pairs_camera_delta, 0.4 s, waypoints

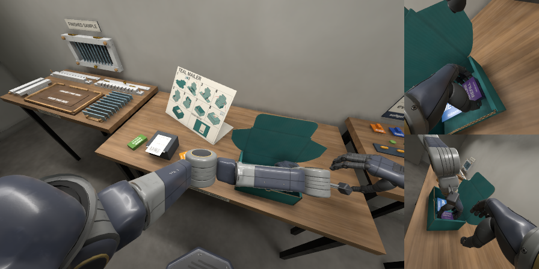R 453 136 476, -29 41 87, -62 -77 16, 69, tips 15 4 124, 21 89 125, 4 89 125, -12 90 122, -28 91 108. L 339 191 614, 0 69 72, -29 69 -66, 57, tips 15 -11 124, 21 -83 126, 4 -83 125, -13 -82 122, -28 -80 109. Base. Head 20 46. Camera 628, 0 -70 -72

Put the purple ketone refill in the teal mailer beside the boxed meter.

R: position x=+0 y=+0 z=+0 grip=+1 thumb thumb_x=+0 thumb_y=+0 thumb_z=+0 index index_x=+0 index_y=+0 index_z=+0 middle middle_x=+0 middle_y=+0 middle_z=+0 ring ring_x=+0 ring_y=+0 ring_z=+0 little little_x=+0 little_y=+0 little_z=+1 | L: position x=+0 y=+22 z=+22 rotation rx=+0.1 ry=+0.1 rz=-0.1 grip=-14 thumb thumb_x=-1 thumb_y=-12 thumb_z=-1 index index_x=+0 index_y=+7 index_z=+0 middle middle_x=+0 middle_y=+4 middle_z=+0 ring ring_x=+0 ring_y=+1 ring_z=+0 little little_x=+0 little_y=+0 little_z=+0 | base forward=+0 left=+0 turn_left=+0.0 | head pan=-0.1 tilt=+0.0
